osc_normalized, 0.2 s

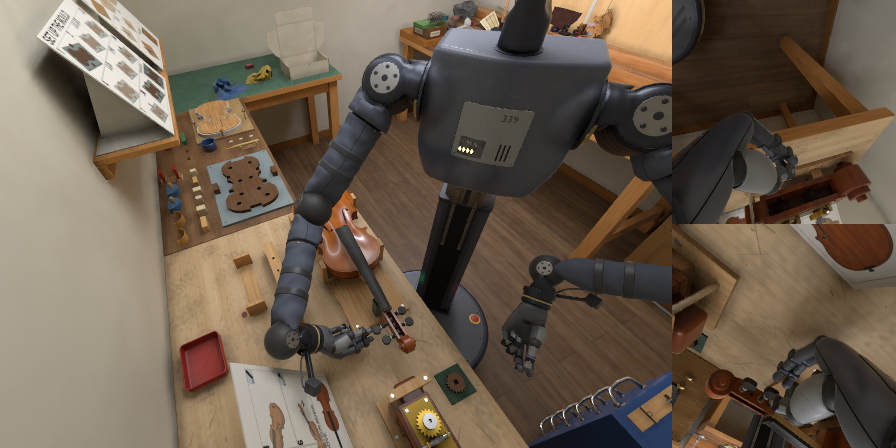R 435 -122 877, -77 64 -9, 7 -5 -100, 14, tips 15 32 125, 24 62 126, 7 61 126, -10 40 66, -21 39 60. L 360 219 877, 100 -4 0, 0 0 100, 0, tips 15 -42 124, 23 -50 126, 6 -50 125, -10 -42 60, -22 -40 55. Base. Camera 735 -12 1610, -59 -34 -73, -44 90 -6

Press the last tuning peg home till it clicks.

[-0.005, 0.006, -0.001, 0.000, 0.000, 0.000, 0.90, 0.000, 0.012, 0.000, 0.000, -0.019, 0.001, 0.000, -0.016, 0.001, 0.000, 0.000, 0.000, 0.000, 0.000, 0.000, 0.000, 0.000, 0.000, 0.000, 0.000, 0.000, 1.00, 0.000, 0.000, 0.000, 0.000, 0.000, 0.000, 0.000, 0.000, 0.000, 0.000, 0.000, 0.000, 0.000, 0.000, 0.000, 0.000, 0.000, 0.000]
